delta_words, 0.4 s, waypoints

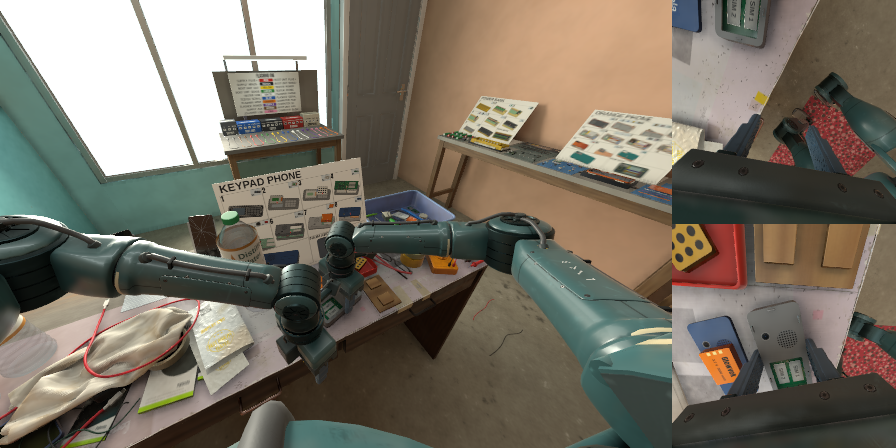R 9 510 364, -1 100 0, 69 1 -72, 57. L -53 469 199, 0 100 0, 68 0 -74, 64. Base. Head -14 36. Camera 531, 0 59 81, 100 0 0

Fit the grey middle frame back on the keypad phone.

R near 1 tipaway 0 open 11 L away 1 tipaway 0 B500500500
